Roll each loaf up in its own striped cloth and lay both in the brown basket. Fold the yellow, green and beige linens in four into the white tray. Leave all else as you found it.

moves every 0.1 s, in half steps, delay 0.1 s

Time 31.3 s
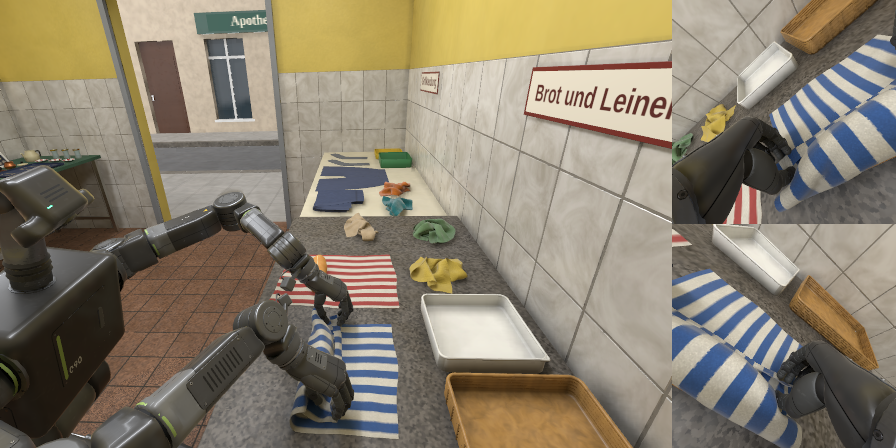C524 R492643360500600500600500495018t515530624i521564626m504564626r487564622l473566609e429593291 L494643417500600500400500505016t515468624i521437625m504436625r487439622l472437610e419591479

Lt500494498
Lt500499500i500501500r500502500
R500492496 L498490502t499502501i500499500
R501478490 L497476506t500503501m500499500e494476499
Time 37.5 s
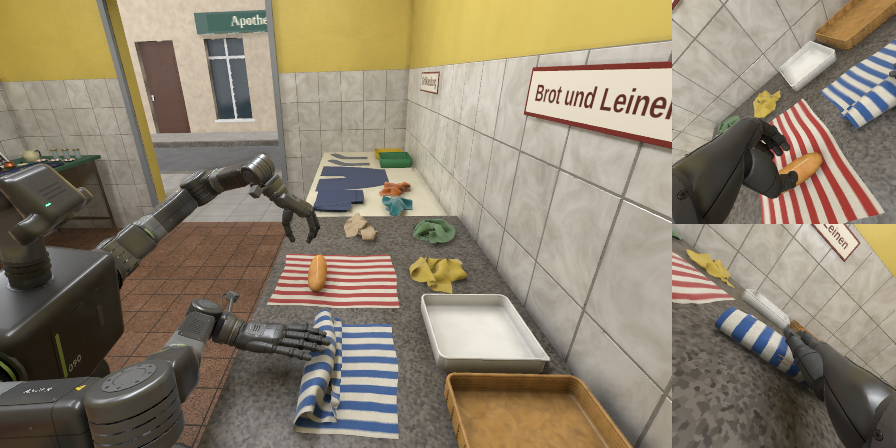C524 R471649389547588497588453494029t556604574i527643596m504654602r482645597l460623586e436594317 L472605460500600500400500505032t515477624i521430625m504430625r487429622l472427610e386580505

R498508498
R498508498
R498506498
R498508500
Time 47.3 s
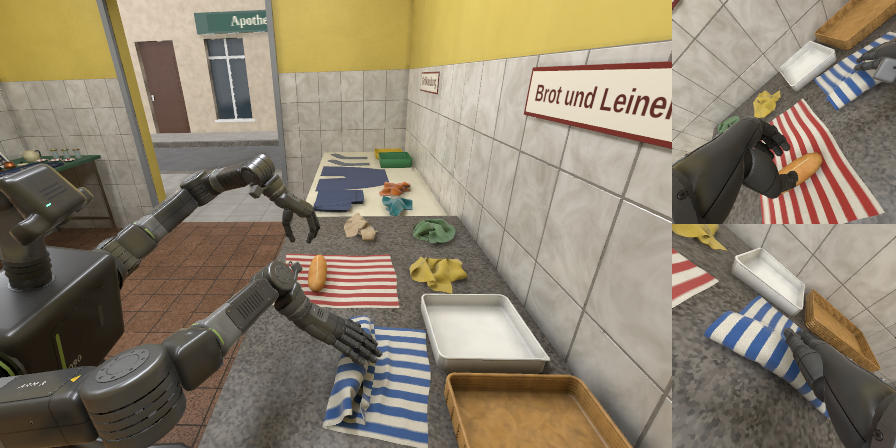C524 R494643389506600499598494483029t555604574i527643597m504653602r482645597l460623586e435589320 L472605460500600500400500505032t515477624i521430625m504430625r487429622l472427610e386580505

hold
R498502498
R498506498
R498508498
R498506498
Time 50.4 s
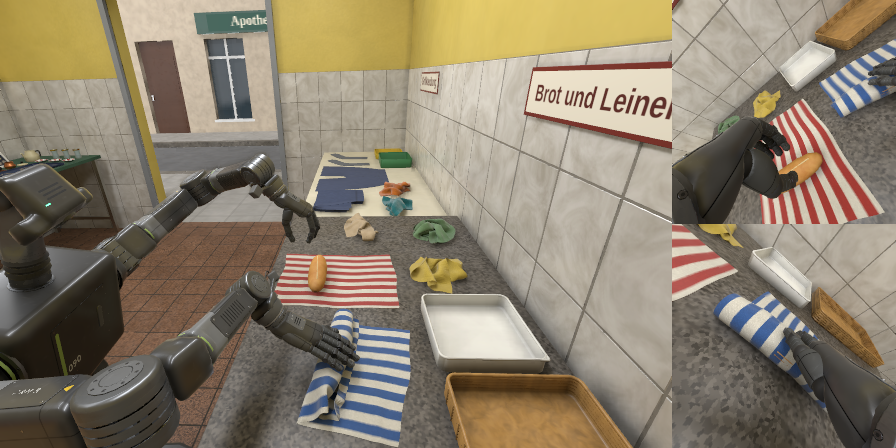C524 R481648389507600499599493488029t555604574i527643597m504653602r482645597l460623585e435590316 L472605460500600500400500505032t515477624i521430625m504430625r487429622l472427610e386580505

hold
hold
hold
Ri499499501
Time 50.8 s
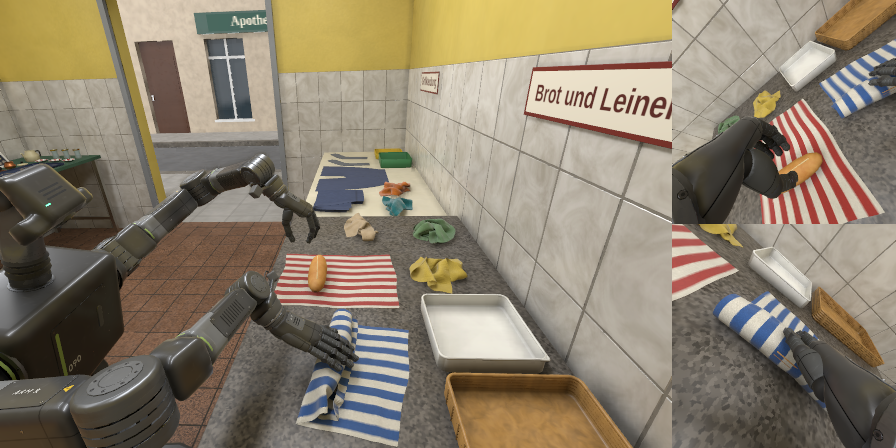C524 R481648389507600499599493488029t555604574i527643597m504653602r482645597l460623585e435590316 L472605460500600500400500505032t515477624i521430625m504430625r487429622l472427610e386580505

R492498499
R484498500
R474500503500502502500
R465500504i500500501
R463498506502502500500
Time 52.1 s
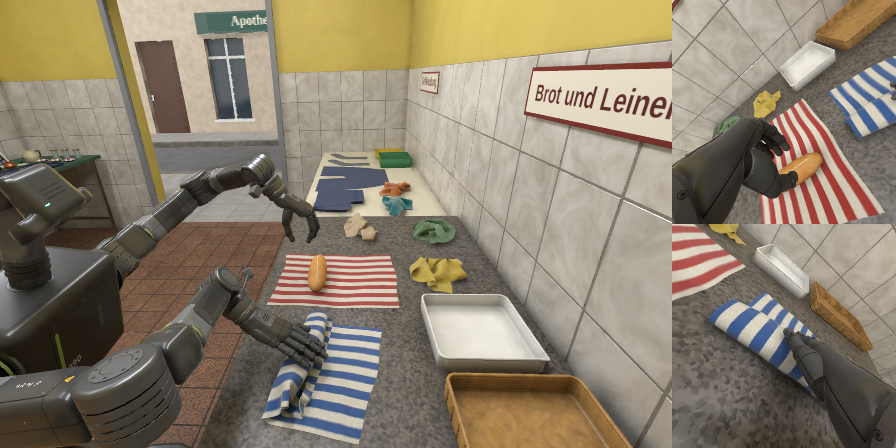C524 R464648392507600499598493483029t555604574i527643598m504653602r482645597l460623585e435588318 L472605460500600500400500505032t515477624i521430625m504430625r487429622l472427610e386580505

Ri500500499l500500499
Ri500500499
Ri500500498
Ri500500498l500500499
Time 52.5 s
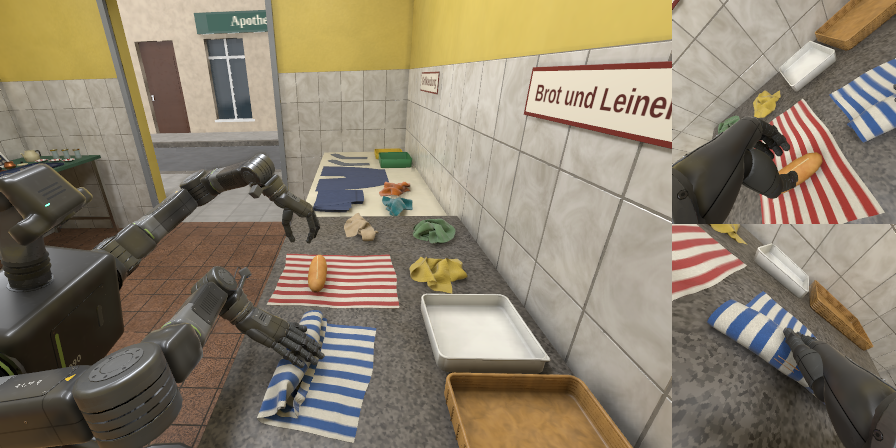C524 R463648392507600499598493483029t555604574i527642598m504653602r482645597l460623586e435588319 L472605460500600500400500505032t515477624i521430625m504430625r487429622l472427610e386580505

Ri500501497l500500499
R500502498i500502495l500501497
R506502497i500503494
R515502496i500504494l500502496
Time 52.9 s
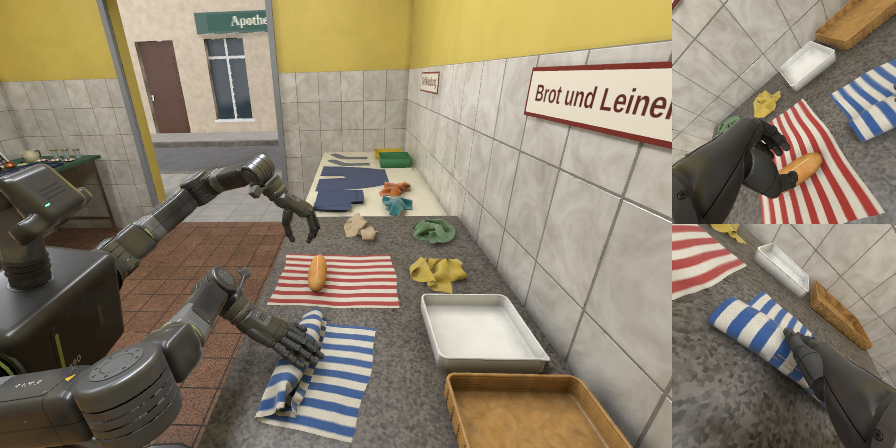C524 R463648392506600498598494483029t555604574i527644597m504653602r482645597l460622586e435588318 L472605460500600500400500505032t515477624i521430625m504430625r487429622l472427610e386580505

R517500494i500500501l500501500
R517502494i500498504l500499502
R517504494i500497504
R517506494l500499501
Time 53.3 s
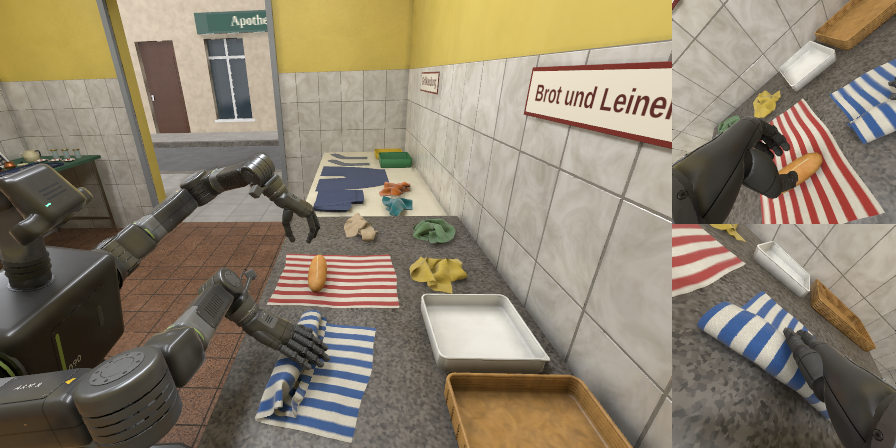C524 R467649391506600499598494483030t555604574i527644596m504653602r482645597l460623585e435589318 L472605460500600500400500505032t515477624i521430625m504430625r487429622l472427610e386580505

R517506494
R517504496
R517504496
R517506494
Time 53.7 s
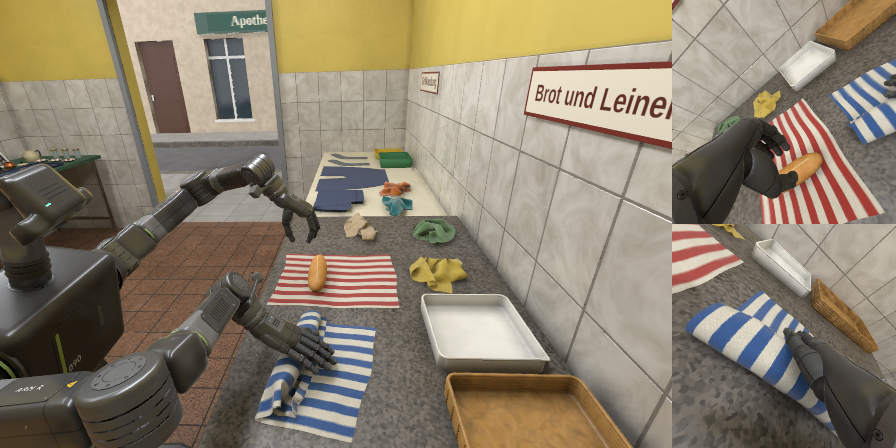C524 R471651391506600499598494483029t555604574i527643597m504653602r482645597l460623585e435590317 L472605460500600500400500505032t515477624i521430625m504430625r487429622l472427610e386580505

R517506494
R517506494
R517506494
R515506494
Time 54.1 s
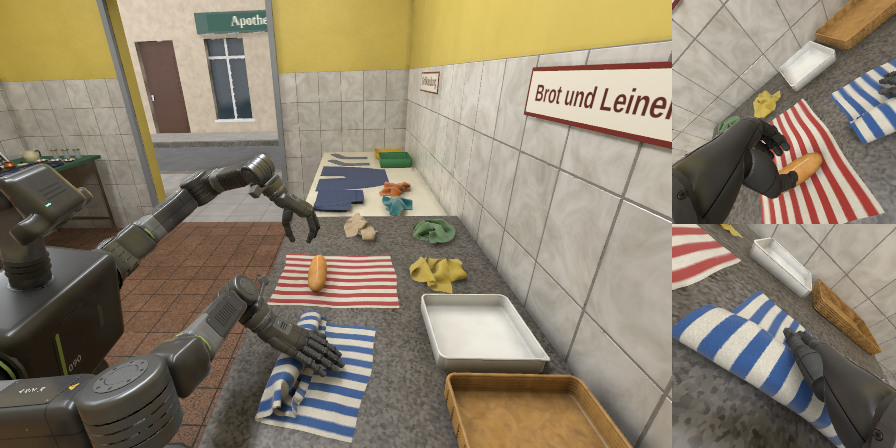C524 R475652390506600499598494483029t555604574i527643597m504653602r482645597l460623585e435592317 L472605460500600500400500505032t515477624i521430625m504430625r487429622l472427610e386580505

R517504496
R515502496
R506500497
hold
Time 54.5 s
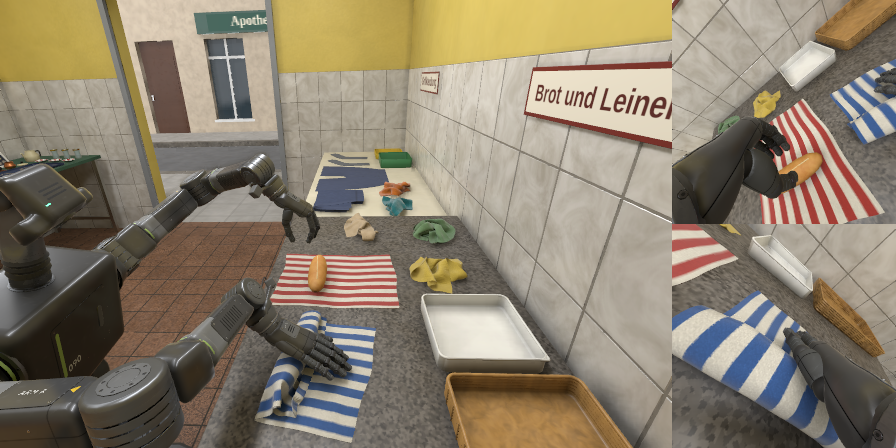C524 R478654389506600499598494483029t555604574i527643597m504653602r482645597l460623585e436592317 L472605460500600500400500505032t515477624i521430625m504430625r487429622l472427610e386580505

R498498498
hold
R498492498
R498474498
R499450494
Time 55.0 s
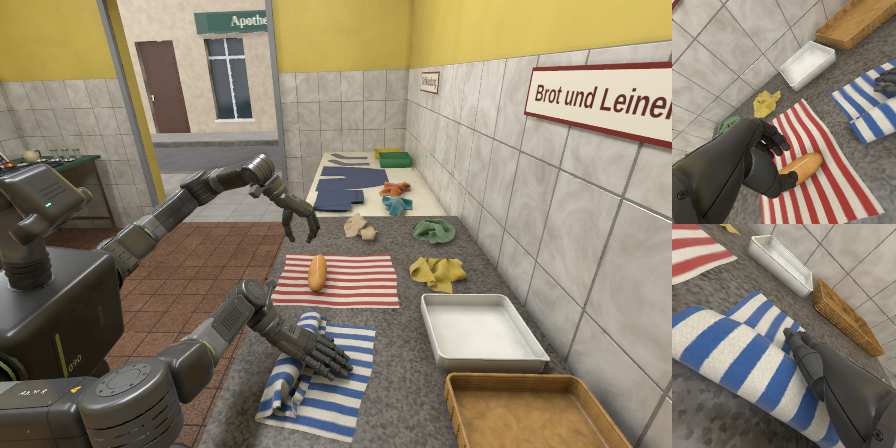C524 R478653389506600499598494483029t555604574i527643597m504653602r482645597l460623585e435591316 L472605460500600500400500505032t515477624i521430625m504430625r487429622l472427610e386580505

R504430482500502502500
R514426467502504502500
R528436451502504502500
R537452436502502504500
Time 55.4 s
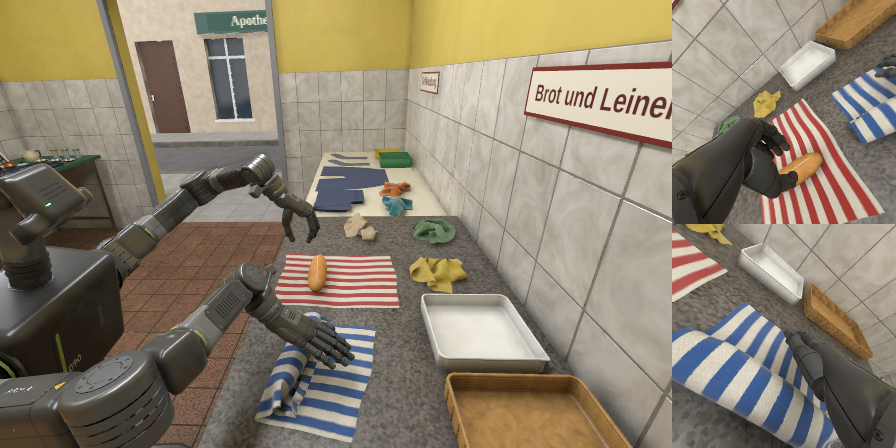C524 R481639385505600499598495481029t555604574i527643597m504653602r482645597l460623585e433585311 L472605460500600500400500505032t515477624i521430625m504430625r487429622l472427610e386580505

R542466428502502504500
R545478422502504504500
R545490420
R543498422500502502500
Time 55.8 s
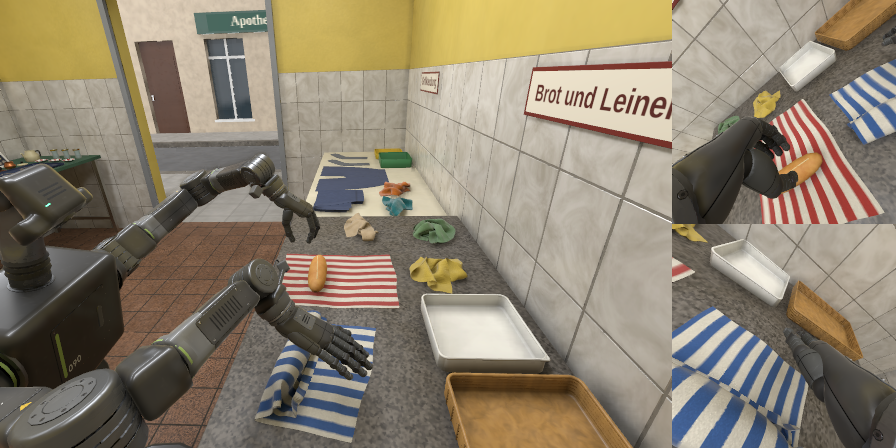C524 R490633370501600500598499479029t555604574i527643597m504653602r482645597l460623585e431585301 L472605460500600500400500505032t515477624i521430625m504430625r487429622l472427610e386580505

R540502428500502502500
R533504437
R526506450500502500500
R516504466
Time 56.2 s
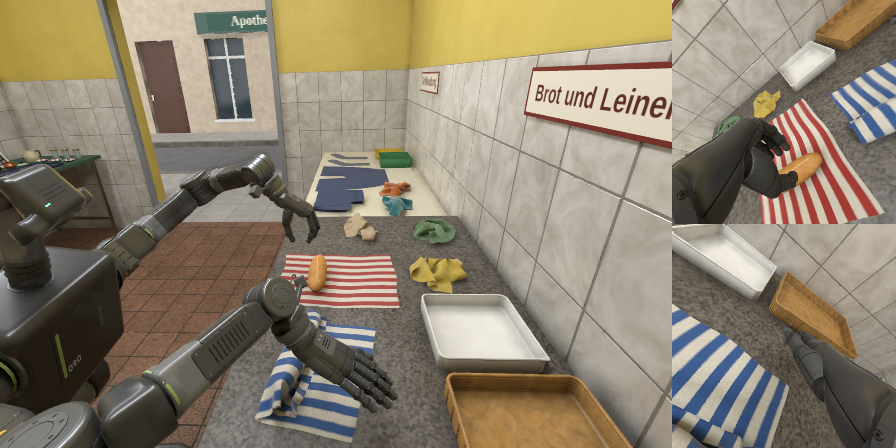C524 R498634355500600500598500478029t555604574i527643597m504653602r482645597l460623585e429587294 L472605460500600500400500505032t515477624i521430625m504430625r487429622l472427610e386580505

R506502485
hold
hold
hold
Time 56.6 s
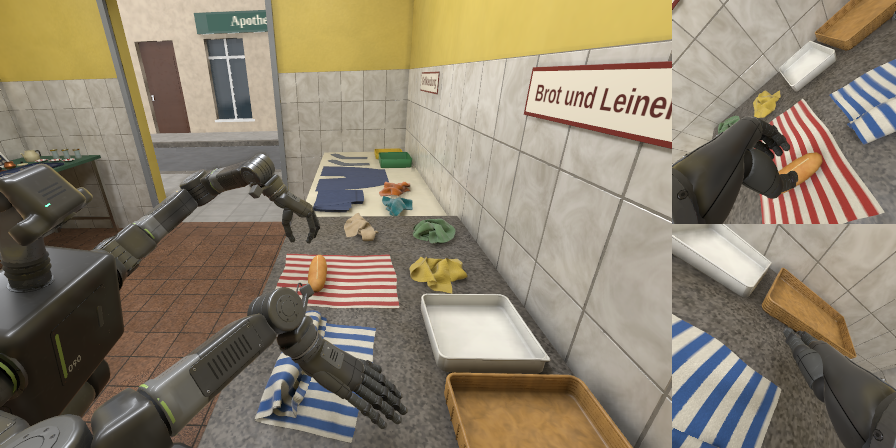C524 R500635352500600500597500478029t555604574i527643597m504653602r482645597l460623585e428587293 L472605460500600500400500505032t515477624i521430625m504430625r487429622l472427610e386580505

hold
Rt501499500i500499501
Rt514488507i499494507m500496504r500499501
Rt523461525i497482518m500485513r501492508l501498502
Rt509432541i495472522m500471519r503483514l504495507
Rt471412544i496473519m500461518r504476517l508488512
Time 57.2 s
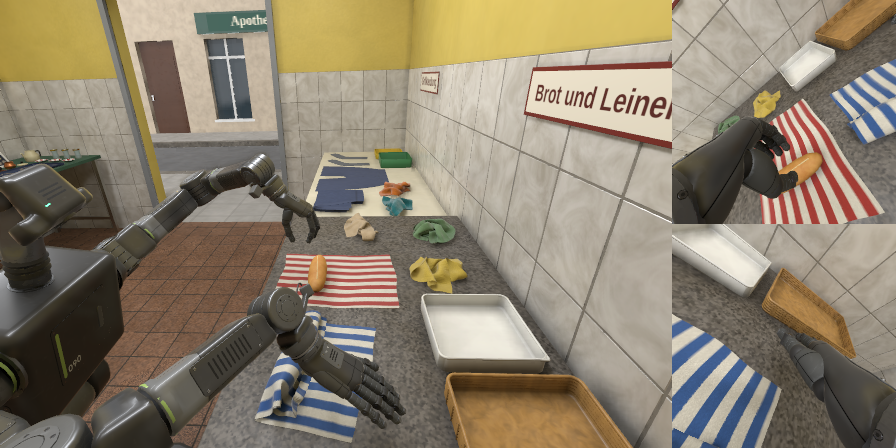C524 R500635352500600500597500478041t574582588i525632609m504644611r483640602l461622586e429587293 L472605460500600500400500505032t515477624i521430625m504430625r487429622l472427610e386580505

Rt441419526i497479511r504477514l510485514
Rt449450509m500483504r502483508l507490508
Rt471475498m500493501r501486506
Rl501497502
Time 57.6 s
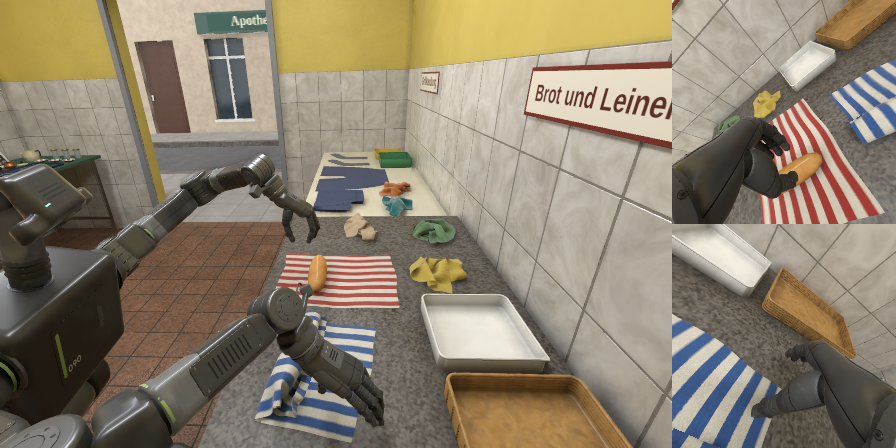C524 R500635353500600500597500478096t522493625i521606624m504608625r487613619l470607600e429587293 L472605460500600500400500505032t515477624i521430625m504430625r487429622l472427610e386580505

Rt496496499l501498502
Rr500499500l501499501 L498496500
Rl501499501 L495496506500498500500
L493494513500494500500
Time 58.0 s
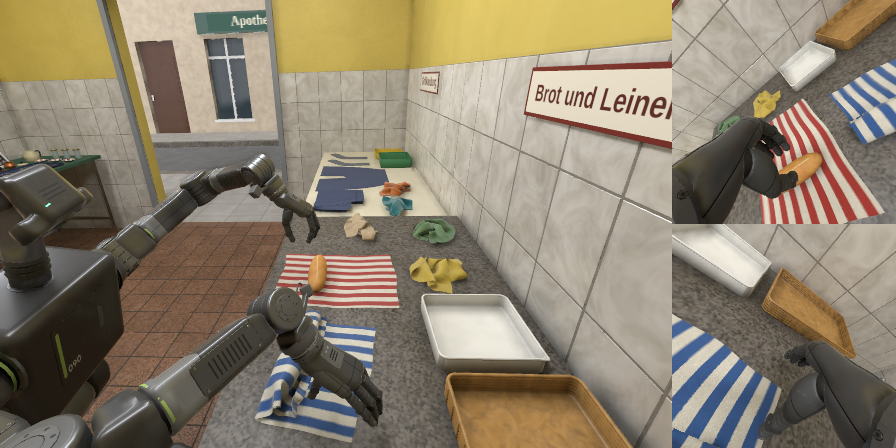C524 R500635352500600500597500478096t516488623i521606624m504606625r487607622l472605602e429587293 L472605460500600500400500505032t515477624i521430625m504430625r487429622l472427610e386580505

L492492521500492500500
L489492527498492500500e481492506
L486492533498490500500e477492508
L484490538496488500500e473492509
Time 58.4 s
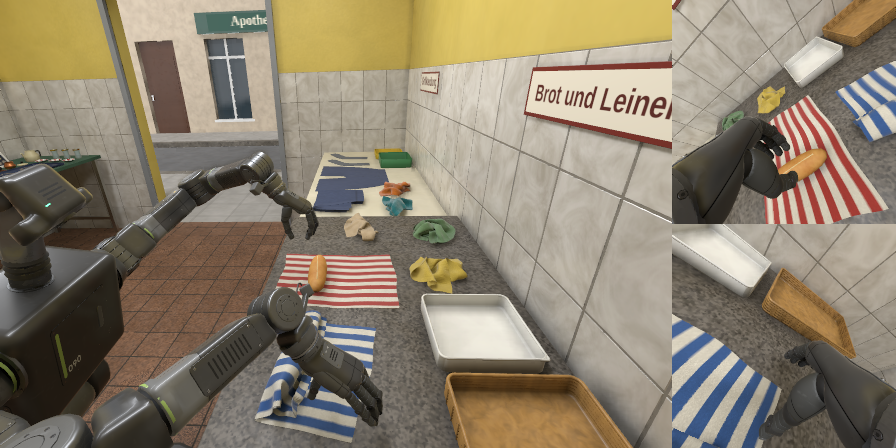C524 R500635353500600500597500478096t515488623i521606624m504606625r487607621l472605602e429587293 L470604465500600499400500499032t515477624i521430625m504430625r487429622l472427610e381579507

L481490546496484502500e471496511
L478490552496482502500e468502513
L474492553494482501500e466502512
L472494557492482501500e460504514
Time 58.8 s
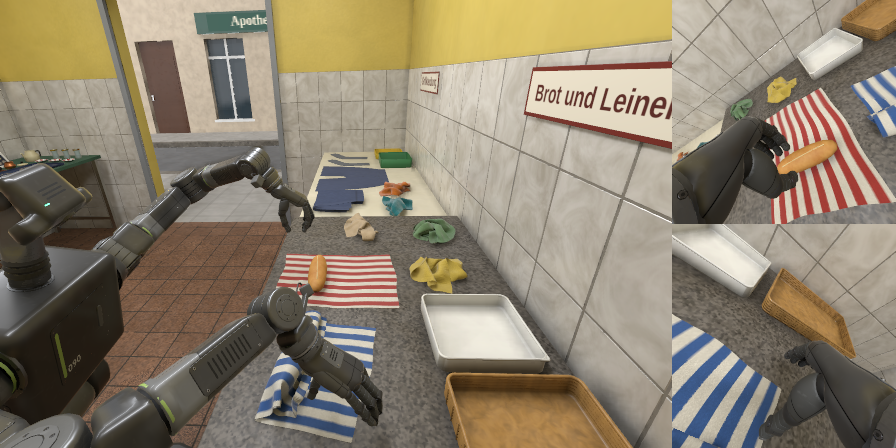C524 R500635352500600500597500478096t515488623i521606624m504606625r487607621l472605602e429587293 L466603476499600495401499487032t515477624i521430625m504430625r487429622l472427610e374580510

L468496557490480501500e456508515
L465502561488478503500e456514515
L463504558486478502500e454516515
L464510556482480502500e456524515
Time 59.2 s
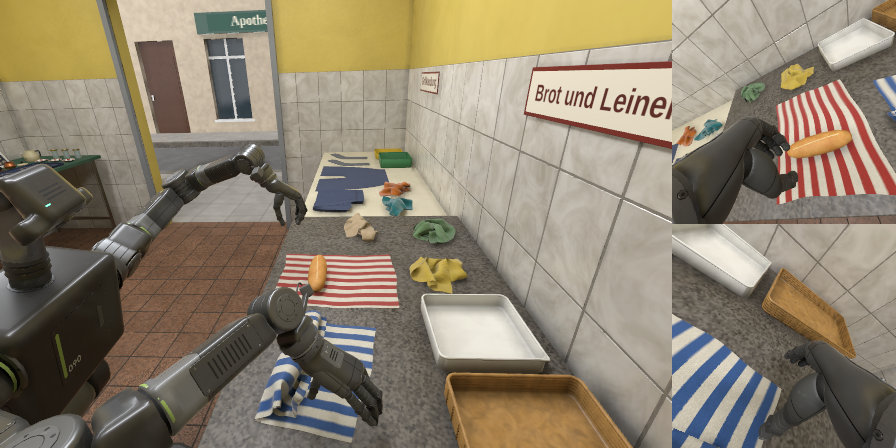C524 R500635353500600500597500478096t515488623i521606624m504606625r487607621l472605602e429587293 L459603488500599486404496473032t515477624i521430625m504430625r487429622l472427610e364582513

L462514552480480502500e458532516
L463522546477480504500e460536514
L466526538475482503500e462540512
L468532531474484503500e469546511
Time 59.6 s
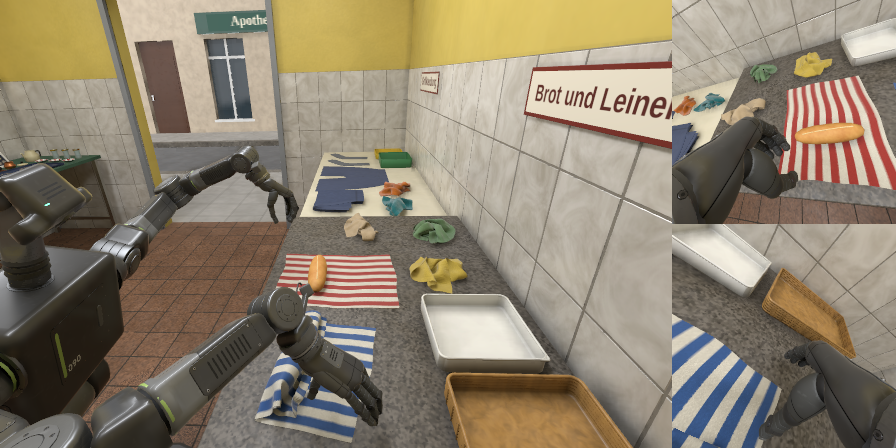C524 R500635353500600500597500478096t515488623i521606624m504606625r487607621l472605602e429587293 L452607499501596470409489460032t515477624i521430625m504430625r487429622l472427610e356590516

L474536519471486505500e475552509
L481540508469490505500e485554504
L488542497469492505500
L499544490468492502500e500556500
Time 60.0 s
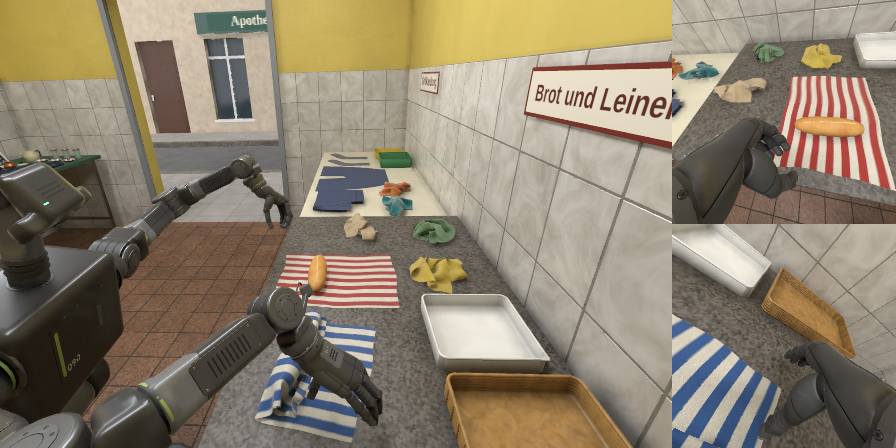C524 R500635353500600500597500478096t515488623i521606624m504606625r487607621l472605602e429587293 L447616502503587450413477455032t515477624i521430625m504430625r487429622l472427610e352602518

L515542492466488500500
L535540496462482498500
L549534491462482498500
L561534478464484498500
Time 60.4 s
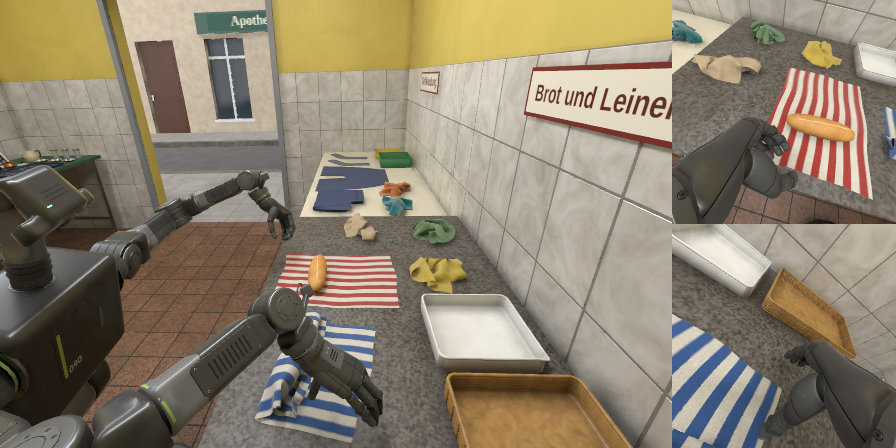C524 R500635353500600500597500478096t515488623i521606624m504606625r487607621l472605602e429588293 L453624500509570430418465455032t515477624i521430625m504430625r487429622l472427610e353605518

L572534464472490497500
L588538451483498494500
L600542436493508489500
L607538421502514486500
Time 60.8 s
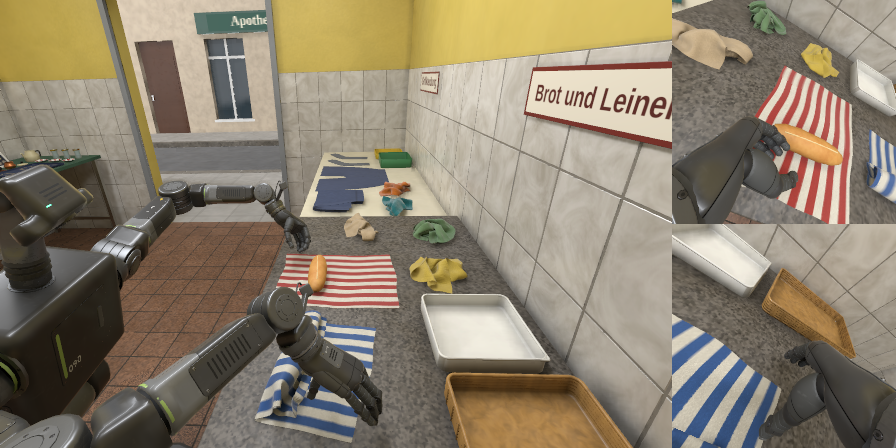C524 R500635352500600500597500478096t515488623i521606624m504606625r487607621l472605602e429588293 L469632492513556418419459459032t515477624i521430625m504430625r487429622l472427610e367587514

L607526405508516485500
L603516389514520483500
L598506378518522484500m499494502e611496442
L587500369524526485500m499493502
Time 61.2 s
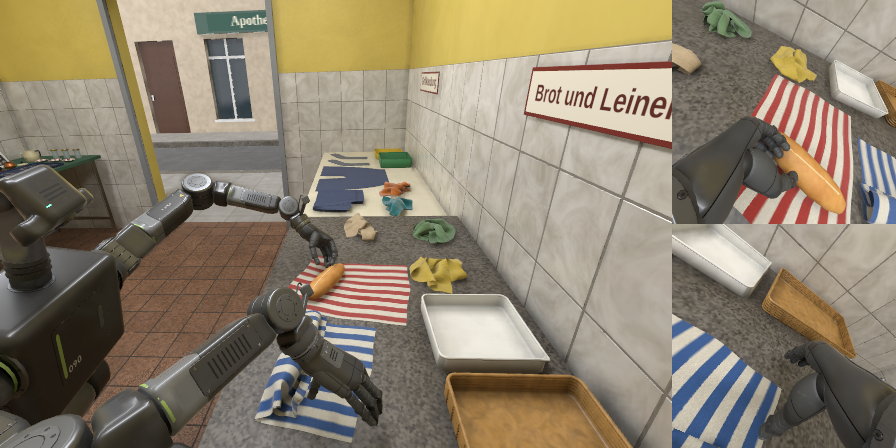C524 R500635353500600500597500478096t515488623i521606624m504606625r487607621l472605602e429587293 L492636472509560421410472468029t515477624i521430625m505435623r487429622l472427610e391584504

L570498361528530487500m499492503e594496430
L548498360529534491500m499493502
L531496367531534493500m499494502e570492427
L521492378533532494500m499495502
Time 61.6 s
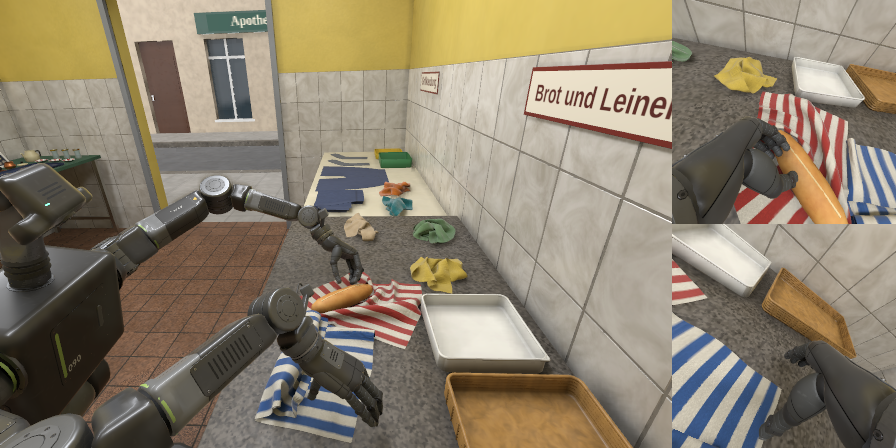C524 R500635352500600500597500478096t515488623i521606624m504606625r487607621l472605602e429587293 L506636446499574433403484484032t515477624i521430625m504429625r487429622l472427610e408582489

L518488389535532492500e554488425
L515482401537530490500m500497501
L511480419535524490500m501500500e545596471
L509480435533520490500m501502500
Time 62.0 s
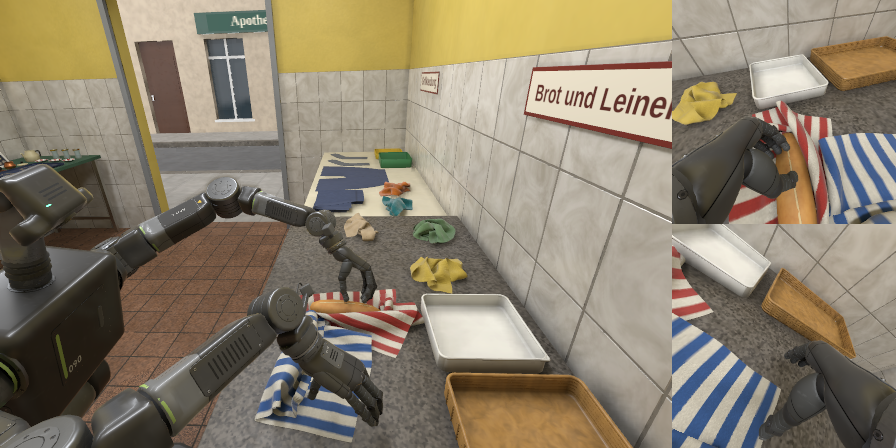C524 R500635352500600500597500478096t515488623i521606624m504606625r487607621l472605602e428587293 L510634425491589456400491503034t515477624i521430625m503425627r487429622l472427610e418586478

L512476449536518488500m501503499
L515474455535516492500m500503499
L517462458534516498500
Re487460511 L517464460534512504500m500502500e531482397
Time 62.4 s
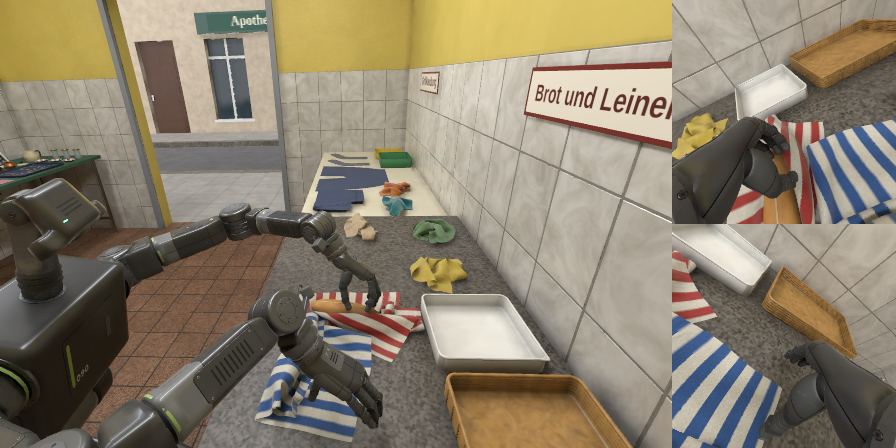C524 R500636352500600500597500478096t515488623i521606624m504606625r487607621l472605602e431594292 L511632416500597474401504514033t515477624i521430625m504428626r487429622l472427610e424601478

L520468460535510510500
L523462458539510508500
Re501508506 L525470452545510509500
L525484434538510516500
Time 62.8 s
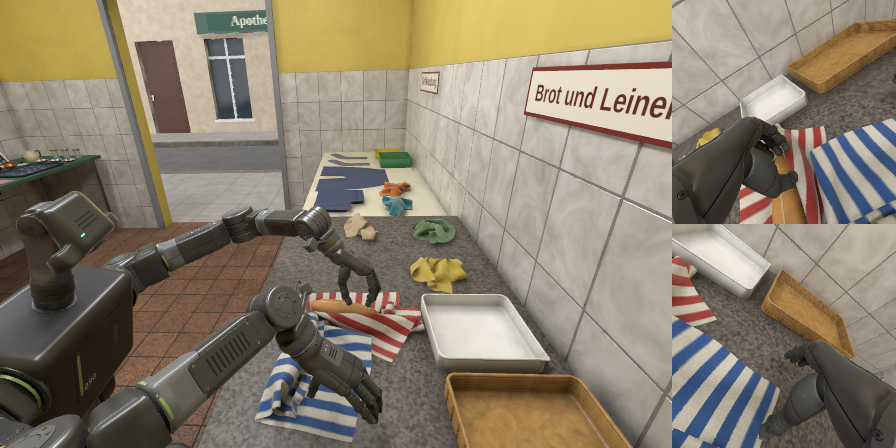C524 R499635353500600500598500478096t515488623i521606624m504606625r487607621l472605602e429588293 L511626419509598484402512516032t515477624i521430625m504430626r487429622l472427610e425605479

L520476426534512520500
L514482425
hold
L518498426527508527500
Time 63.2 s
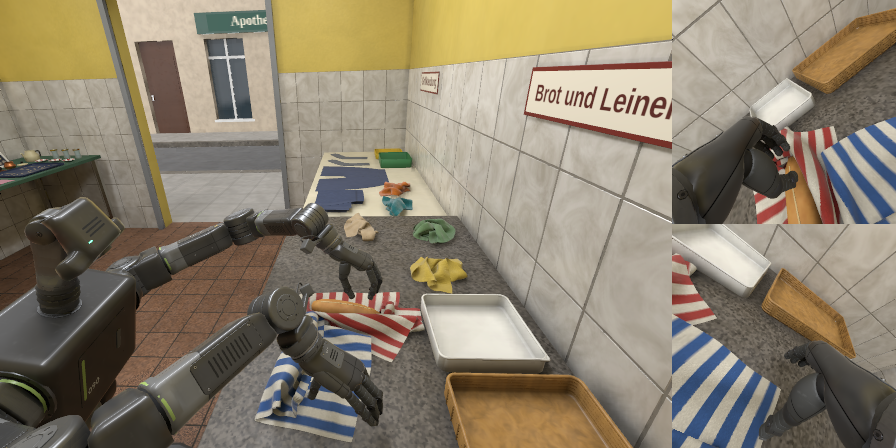C524 R500634352500600500597500478096t515488623i521606624m504606625r487607621l472605602e429587293 L512625419512599489403514518032t515477624i521430625m504430626r487429622l472427610e425603478

hold
hold
hold
hold
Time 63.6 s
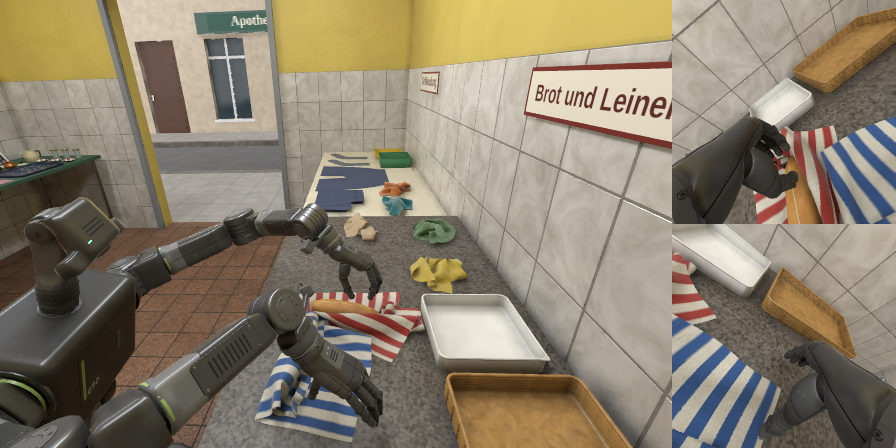C524 R500635352500600500597500478096t515488623i521606624m504606625r487607621l472605602e429587293 L512625419512599489403514518032t515477624i521430625m504430626r487429622l472427610e425603478

hold
L512472429531506526500
L503448436536506524500
L482416448540502522500
L464406460540500520500e547476382
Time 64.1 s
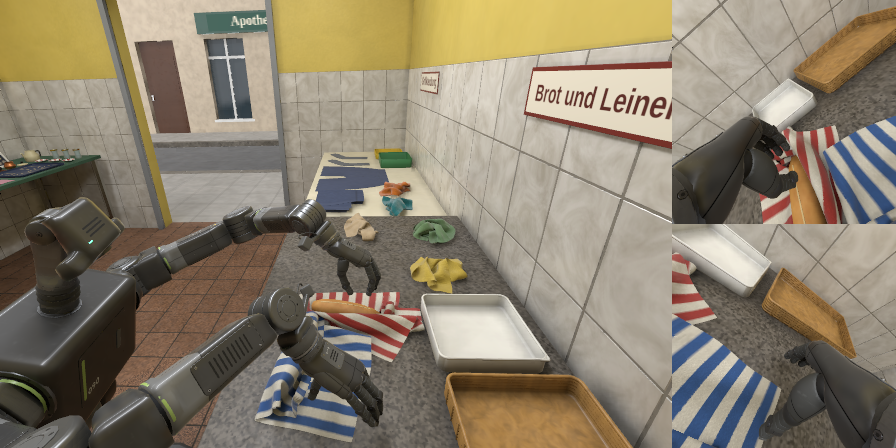C524 R500635352500600500597500478096t515488623i521606624m504606625r487607621l472605602e429587293 L509617421513599494403514517032t515477624i521430625m504430626r487429622l472427610e423598478

L454432477534498518500e483372438
Re501504506 L450444517524488517500e466386476
L440446550513484509500e462436518
Re504514504 L431478561506490501500e462492554
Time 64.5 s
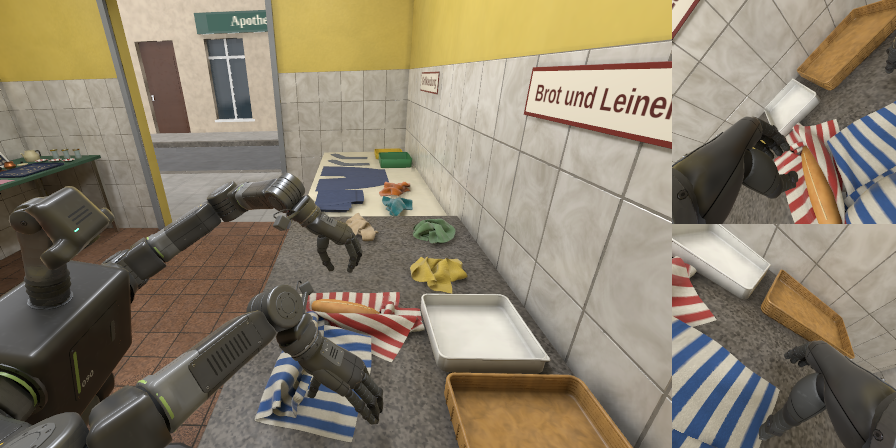C524 R500634352500600500597500478096t515488623i521606624m504606625r487607621l472605602e428585293 L496604424509599507402508516032t515477624i521430625m504430626r487429622l472427610e415581480

L428482569501494492500e443506578
Re502510502 L424484572499494490500e439512578
L420486570499494492500
L420490568499494492500
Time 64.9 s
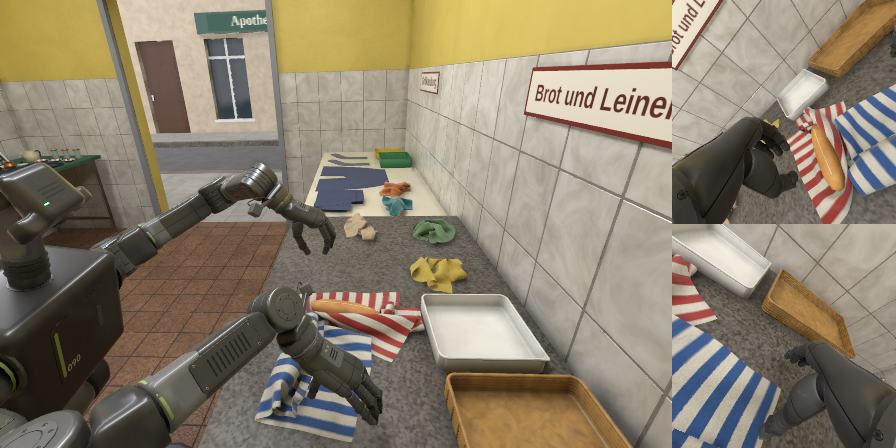C524 R500635353500600500597500478096t515488623i521606624m504606625r487607621l472605602e429587293 L480602439516598508402515511032t515477624i521430625m504430626r487429622l472427610e401583496

R500492498 L418484565499494492500
L414488565499494490500
L416492565499496490500e415536555
L416496565499496488500
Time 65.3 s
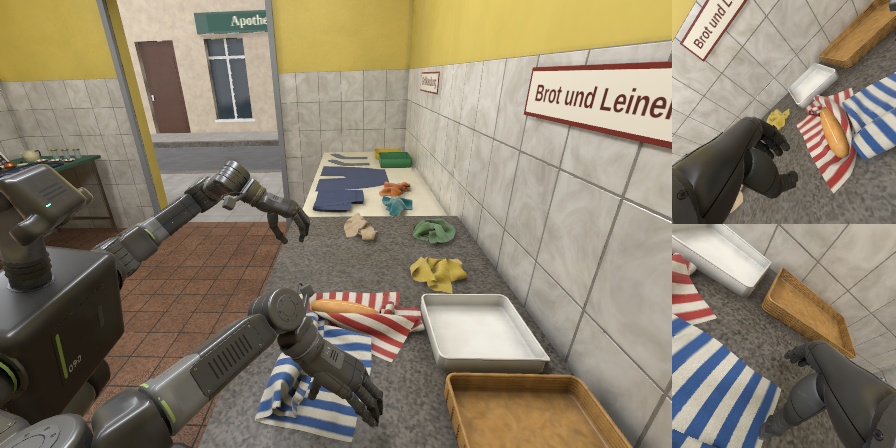C524 R500635352500600500597500478096t515488623i521606624m504606625r487607621l472605602e428587293 L463600453524597508403523507032t515477624i521430625m504430626r487429622l472427610e383588509

L417498563499496488500
L415498563499496488500
L415496561501496488500
L415496563501496488500
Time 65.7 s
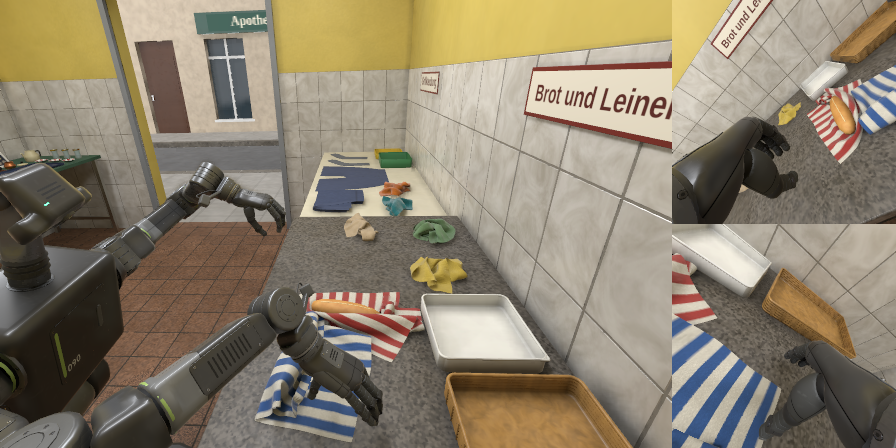C524 R500635353500600500597500478096t515488623i521606624m504606625r487607621l472605602e428587293 L446600467533594509406533504032t515477624i521430625m504430626r487429622l472427610e360598517

L415498561499496488500
L415498561499496488500
L419498556501496488500
L430498547501496490500
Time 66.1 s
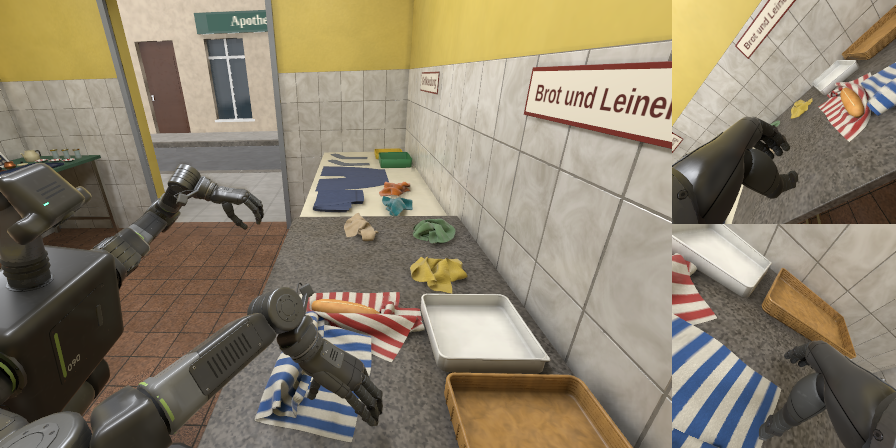C524 R500635353500600500597500478096t515488623i521606624m504606625r487607621l472605602e428587293 L428600480541590510409542501032t515477624i521430625m504430626r487429622l472427610e337612516

L446498536499496494500e436540481
L461498526500498496500
L478498514
L492496503500500498500
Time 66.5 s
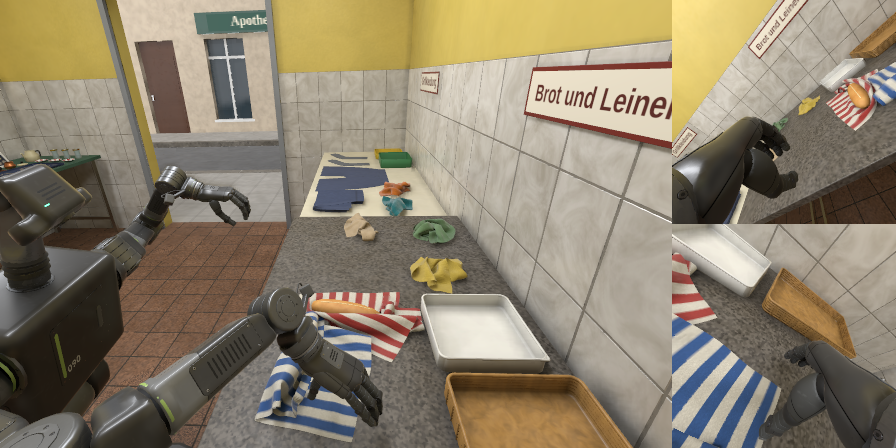C524 R500635352500600500597500478096t515488623i521606624m504606625r487607621l472605602e429587293 L420600486545589511411545500032t515477624i521430625m504430626r487429622l472427610e326619513

hold
hold
hold
Le514508502
Le526518503
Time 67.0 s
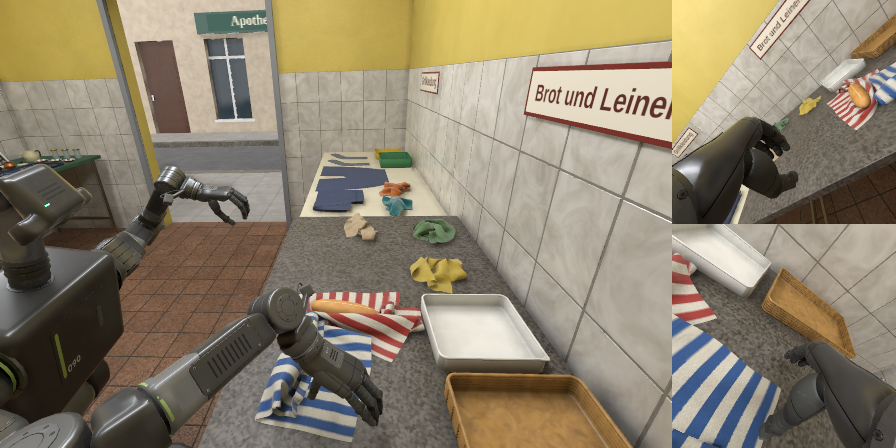C524 R500635352500600500597500478096t515488623i521606624m504606625r487607621l472605602e429587293 L420600486545589510411545500032t515477624i521430625m504430626r487429622l472427610e327620513

Le530522503
Le530524503
L498498498e528524503
Le530518501
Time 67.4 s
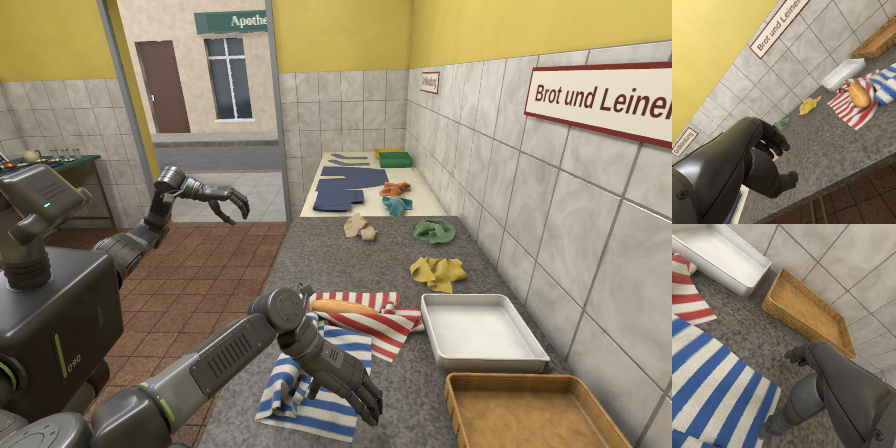C524 R500635353500600500597500478096t515488623i521606624m504606625r487607621l472605602e429587293 L420600487545589510411546500032t515477624i521430625m504430626r487429622l472427610e333625514

Le530518501
Le532518500
Le532518500
Le534518498
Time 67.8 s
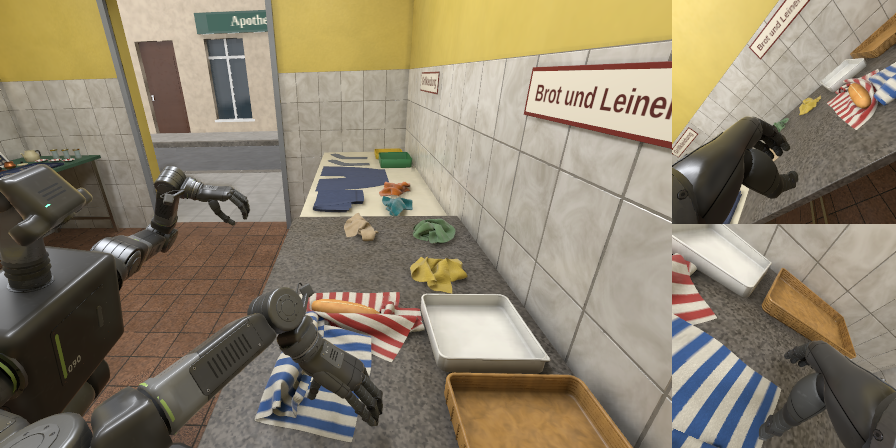C524 R500635353500600500597500478096t515488623i521606624m504606625r487607621l472605602e429587293 L420600487545589511411545500032t515477624i521430625m504430626r487429622l472427610e340629514

Le532518498
Le532516498
Le535518496
Le539518494
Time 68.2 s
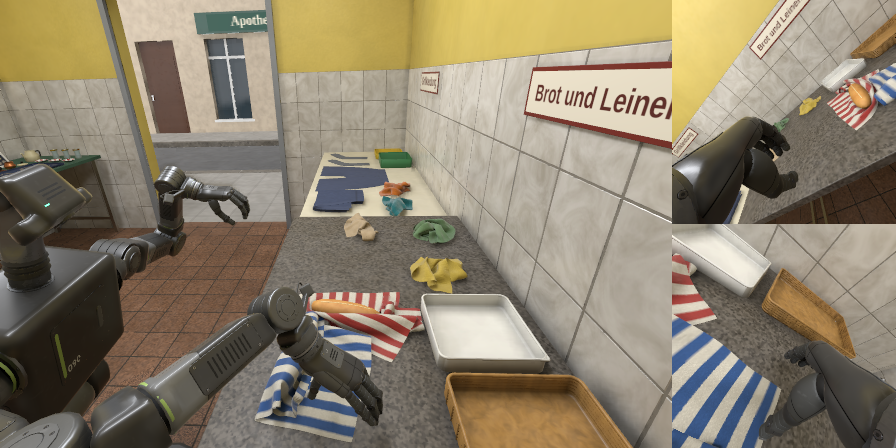C524 R500635353500600500597500478096t515488623i521606624m504606625r487607621l472605602e429587293 L420600487545589511411545500032t515477624i521430625m504430626r487429622l472427610e347633513

Le541516494
Le543516493
Le545516491
Le547516489
